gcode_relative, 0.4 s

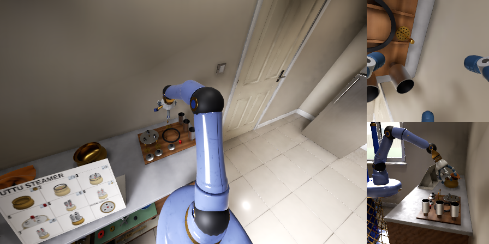R 702 -79 259, 56 -7 -83, 79 -25 56, 104, tips 0 -65 147, 50 29 147, -50 29 147. Base. Camera 15 116 785, 66 -31 -68, -42 -91 0

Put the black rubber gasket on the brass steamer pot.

G91 G1 X13.7 Y6.6 Z-86.1 A-0.1 B12.4 C6.9 S72.6
M100 (thumb) 0.0 11.5 0.0
M100 (index) -11.8 -7.0 0.0
M100 (middle) 11.8 -7.0 0.0
